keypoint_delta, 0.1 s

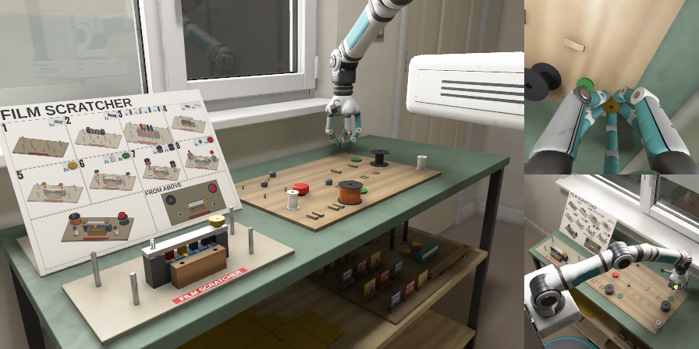R 250 278 1241, 1 100 0, -16 0 99, 21, tips 0 -19 147, 18 -6 147, 11 15 147, -11 14 147, -19 -6 146. Base. Camera 1103, -1 29 96, 100 2 0

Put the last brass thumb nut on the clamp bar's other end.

R478458464503500516496500484t500510495i488505494m493489494r508488492l511502495 B500500500
